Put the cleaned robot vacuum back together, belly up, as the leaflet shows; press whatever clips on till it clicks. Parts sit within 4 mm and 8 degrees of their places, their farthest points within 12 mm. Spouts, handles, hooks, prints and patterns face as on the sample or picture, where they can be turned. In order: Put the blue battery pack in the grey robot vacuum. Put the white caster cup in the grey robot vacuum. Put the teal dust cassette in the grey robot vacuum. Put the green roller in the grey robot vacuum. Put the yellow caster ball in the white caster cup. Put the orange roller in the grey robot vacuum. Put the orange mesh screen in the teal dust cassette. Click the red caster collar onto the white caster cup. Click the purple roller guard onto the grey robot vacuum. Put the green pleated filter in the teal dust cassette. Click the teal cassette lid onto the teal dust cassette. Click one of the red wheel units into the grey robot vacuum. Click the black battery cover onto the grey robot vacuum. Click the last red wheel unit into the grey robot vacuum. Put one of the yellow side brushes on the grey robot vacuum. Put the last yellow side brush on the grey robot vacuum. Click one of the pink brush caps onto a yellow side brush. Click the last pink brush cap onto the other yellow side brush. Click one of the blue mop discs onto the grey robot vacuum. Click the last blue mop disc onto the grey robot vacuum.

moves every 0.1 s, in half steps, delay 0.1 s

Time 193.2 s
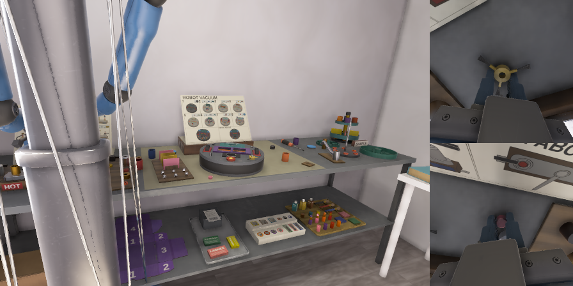C516 R347596503500600499574500567018e413513463 L315597478500600500597500475025e348525406

R508396501 L504412500
R532408512501500498500 L515410501497508501500
R557428523 L530418507497518501500
R582458533 L556444515498524499500
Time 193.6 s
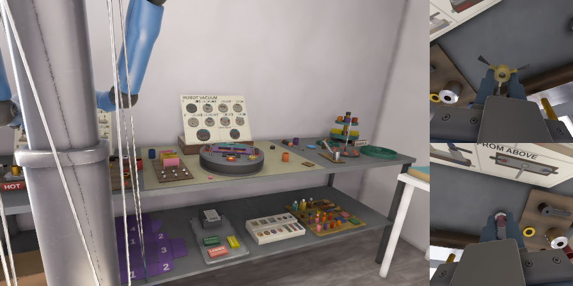C516 R352578504500600500574500567018e418516461 L317580478500600500596500471025e349525405

R599484537 L580472521500528500500
R607498523 L590490523500528500500
R606500501 L588498522500526500500
R596500465 L574500519501522498500
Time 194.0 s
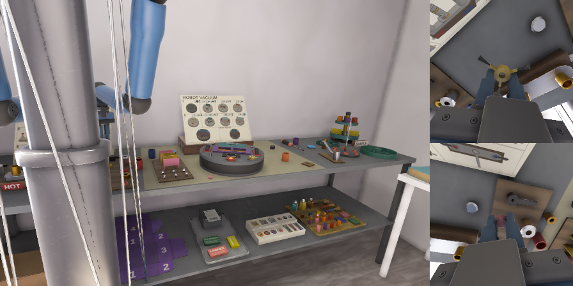C516 R376574510500600500574500567018e434522455 L336574483499600500587501451025e350525405

R578500433503500499500 L557500513501518498500
R561502410 L531500507
R546502404
R536500415
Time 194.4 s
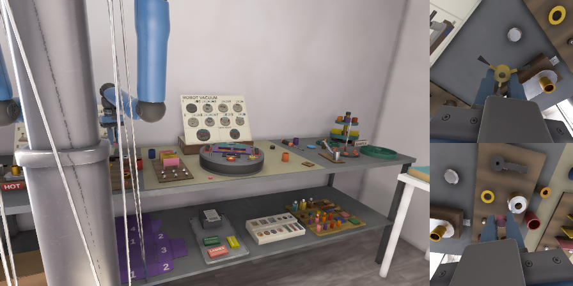C516 R389574495500600501574499567018e447525444 L344574485499600500583500444025e350525406

R527500433
R516502463 L500500500
hold
hold
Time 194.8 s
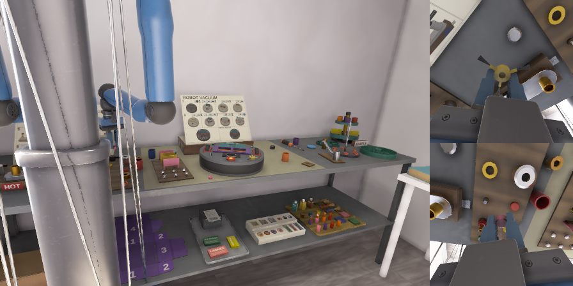C516 R394574483500600501574499567018e458524435 L344574485500600500583500444025e350525406

hold
hold
hold
hold
